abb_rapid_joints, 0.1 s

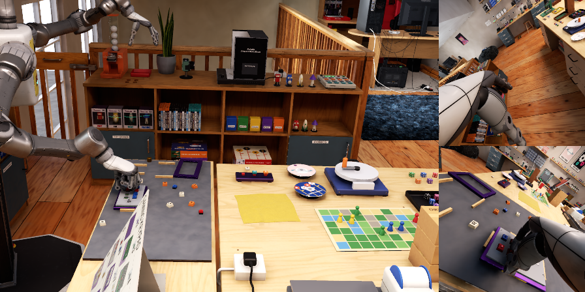R joints -25 73 -21 129 4 -52 86, 396 -473 32, 5 4 -100, 92 -39 3, 2, tips 18 38 122, 19 63 123, 7 49 68, -11 46 61. L joints 74 65 -44 124 69 -97 70, 618 214 439, 0 0 -100, -100 0 0, 104, tips 9 10 133, 25 -112 135, 6 -113 135, -11 -113 131. Torso joints 767. Base. Camera 142 -1939 804, 35 86 -37, 93 -37 4
T_ROB_R: MoveAbsJ [-25.2,72.8,-21.4,128.5,4.3,-52.2,86.1], vmax, fine, tool0;
T_ROB_R: g_MoveTo 1.8;
T_ROB_R: Set_thumb [17.6,37.9,122.4];
T_ROB_R: Set_index [18.9,62.8,123.1];
T_ROB_R: Set_middle [7.3,48.9,68.0];
T_ROB_R: Set_ring [-11.1,46.4,60.6];
T_ROB_L: MoveAbsJ [74.4,64.8,-43.9,124.0,69.4,-96.6,69.7], vmax, fine, tool0;
T_ROB_L: g_MoveTo 103.7;
T_ROB_L: Set_thumb [8.8,10.0,133.1];
T_ROB_L: Set_index [24.9,-112.4,134.9];
T_ROB_L: Set_middle [6.5,-112.6,135.3];
T_ROB_L: Set_ring [-11.3,-113.2,131.3];
Set_torso [767.3];
Set_base [0.0,0.0,0.0];

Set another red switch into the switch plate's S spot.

T_ROB_R: MoveAbsJ [-24.9,72.8,-21.8,128.2,4.7,-52.3,86.0], vmax, fine, tool0;
T_ROB_R: g_MoveTo 2.8;
T_ROB_R: Set_thumb [17.6,37.0,122.5];
T_ROB_R: Set_index [18.9,63.7,123.2];
T_ROB_R: Set_middle [7.3,48.9,67.9];
T_ROB_R: Set_ring [-11.1,46.4,60.5];
T_ROB_L: MoveAbsJ [74.5,64.7,-44.0,123.9,69.4,-96.7,69.7], vmax, fine, tool0;
Set_base [0.0,-0.1,0.0];
